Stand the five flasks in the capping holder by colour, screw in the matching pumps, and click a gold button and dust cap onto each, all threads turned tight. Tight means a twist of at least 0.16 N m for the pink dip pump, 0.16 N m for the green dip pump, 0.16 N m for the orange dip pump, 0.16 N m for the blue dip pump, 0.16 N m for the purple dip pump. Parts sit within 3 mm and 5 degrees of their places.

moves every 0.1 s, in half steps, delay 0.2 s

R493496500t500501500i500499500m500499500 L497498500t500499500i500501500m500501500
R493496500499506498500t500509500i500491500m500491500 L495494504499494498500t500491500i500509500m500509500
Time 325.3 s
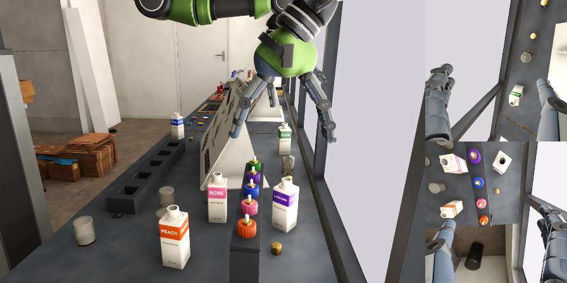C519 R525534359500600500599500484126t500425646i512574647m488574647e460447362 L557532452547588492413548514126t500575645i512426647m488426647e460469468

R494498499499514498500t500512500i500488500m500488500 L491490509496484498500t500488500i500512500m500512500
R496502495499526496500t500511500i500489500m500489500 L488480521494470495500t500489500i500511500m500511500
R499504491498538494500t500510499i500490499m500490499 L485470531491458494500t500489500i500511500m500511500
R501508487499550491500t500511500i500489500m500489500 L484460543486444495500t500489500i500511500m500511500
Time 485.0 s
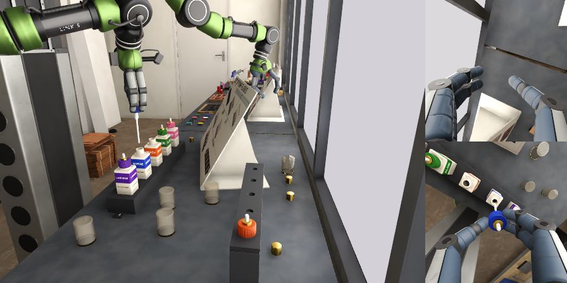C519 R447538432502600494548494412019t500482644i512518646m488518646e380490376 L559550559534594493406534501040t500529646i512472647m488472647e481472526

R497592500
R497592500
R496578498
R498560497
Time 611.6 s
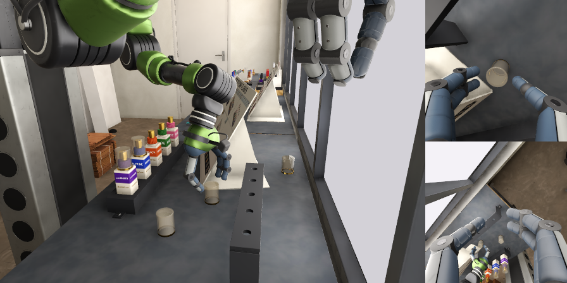C519 R526505312500600500422500437034t500474645i512525647m488525646e453494346 L495583410517598513424521438036t500527645i512473646m488474647e443504476

Lt500487496i500509498m500511497
Lt500480492i500515495m500517494
L498502504t500479491i500517494m500519493
Lt500479492i500518494m500520493
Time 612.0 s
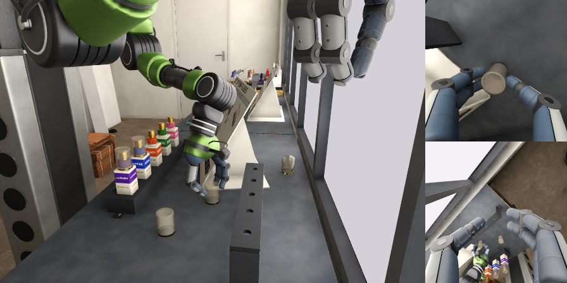C519 R526505312500600500422500437034t500474645i512525647m488525646e453494346 L495585410517598513424521438029t500523645i512476646m488476647e444504476

L494488502
L483466497502502499500
L464438501
L442412515503504498500
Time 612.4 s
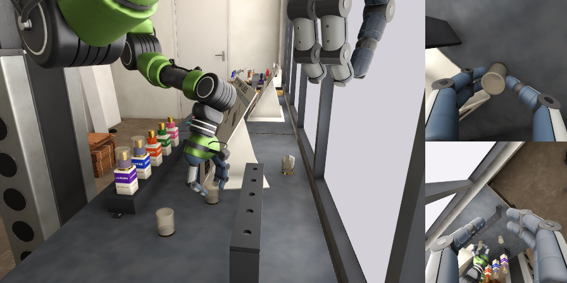C519 R526505312500600500422500437034t500474645i512525647m488525646e453494346 L495584410517598513424521438027t500522644i512478646m488477646e443504476

L431400545503504498500
L435398584
L445404619
L454414642500498500500
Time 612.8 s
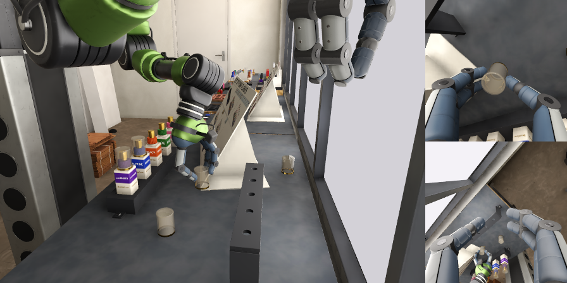C519 R526505312500600501422500437034t500474645i512525647m488525646e453494346 L485568415519597514423523441027t500522644i512478646m488477646e435504486

L456424650498498501500
L454434654497496502500
L446444655
L435454653500496503500
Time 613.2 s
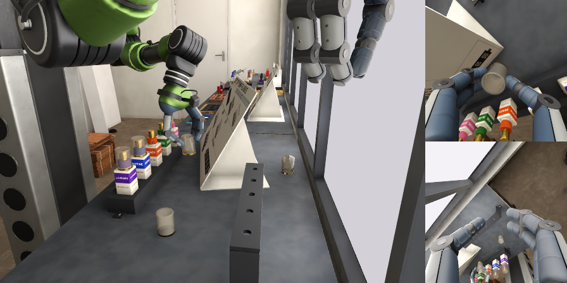C519 R526505312500600500422500437034t500474645i512525647m488525646e453493346 L478556436518597513423522440027t500522644i512478646m488477646e418500501

L422466645
L413476632501498502500
L413486605
L423494575
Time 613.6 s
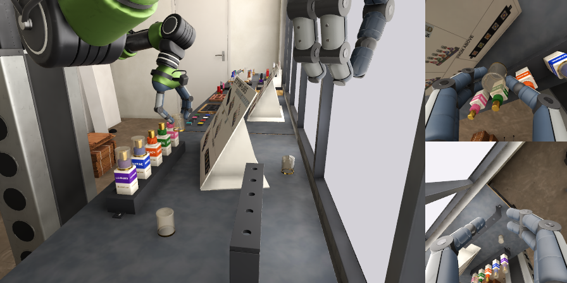C519 R526505312500600500422500437034t500474645i512525647m488525646e453493346 L468549461516598512424520438026t500521644i512478646m488477646e391489502

L445500547
L469500525
hold
L496500505
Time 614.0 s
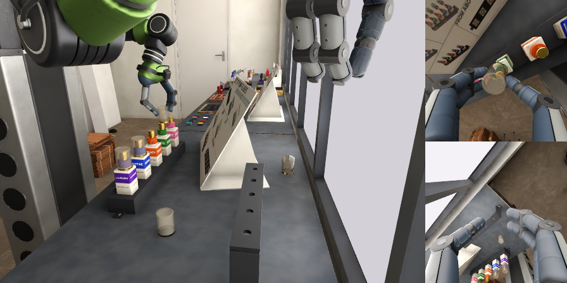C519 R526505312500600500422500437034t500474645i512525647m488525646e453493346 L456548473516598512424520438026t500521644i512478646m488477646e376479492

hold
hold
L498518501498500504500
L499536498496500508500
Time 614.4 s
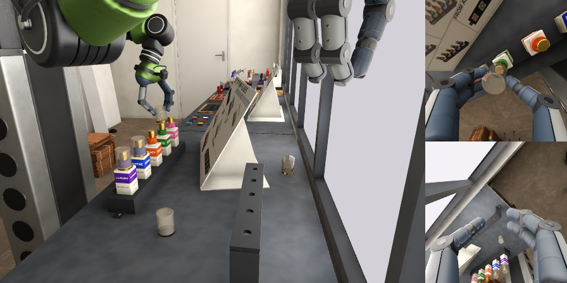C519 R526505312500600500422500437034t500474645i512525647m488525646e453493346 L456548474516598513424520438026t500521644i512478646m488477646e375479492

L499550498
L500552500
L498544501
L498534501
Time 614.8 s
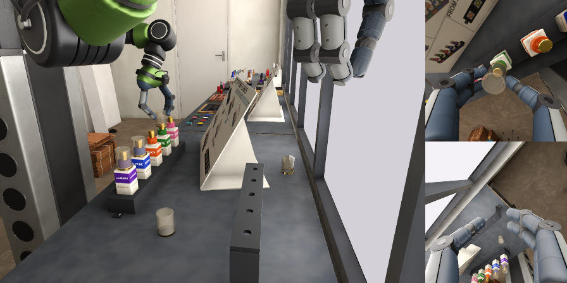C519 R526505312500600500422500437034t500474645i512525647m488525646e453493346 L455553473513599511423517438026t500521644i512478646m488477646e378481489

L497524502
L498518501
L498516501
L498518501
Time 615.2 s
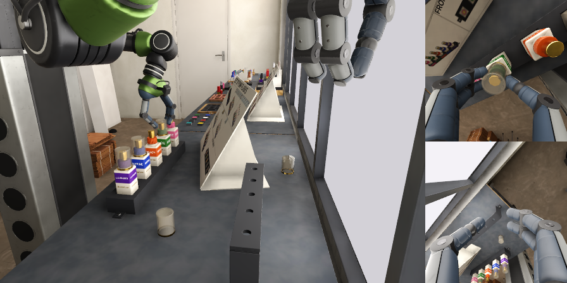C519 R526505312500600500422500437034t500474645i512525647m488525646e453493346 L456559473513599511423517438026t500521644i512478646m488477646e378482488

L497514502
hold
hold
hold
